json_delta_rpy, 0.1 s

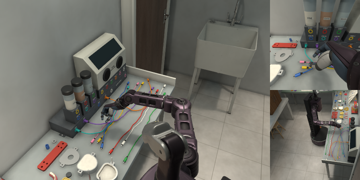R 583 -238 134, -4 61 -79, 100 -5 -9, 10, tips 13 24 104, 13 55 105, 6 37 62, -8 34 55, -18 33 49. Base. Camera -97 304 1012, 51 -60 -62, -76 -65 0

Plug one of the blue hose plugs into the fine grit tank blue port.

{"arm": {"position": {"x": -1.0, "y": 1.3, "z": -2.8}, "rotation": {"roll": -0.3, "pitch": -0.2, "yaw": 3.6}, "grip": 0.11}}
